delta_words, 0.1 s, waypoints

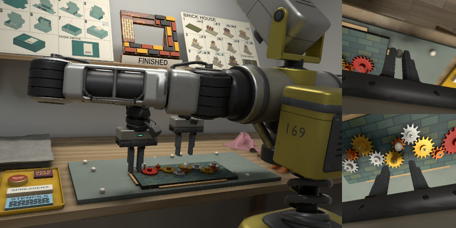R 73 310 976, 0 100 0, -91 0 -41, 38. L -78 321 811, 0 100 0, -90 0 -44, 14. Base. Camera 404, 2 18 98, 100 -9 0

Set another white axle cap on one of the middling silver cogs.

R left 14 down 1 away 62 tipaway 0 L right 56 up 12 away 45 ccw 3 close 14 B500500500
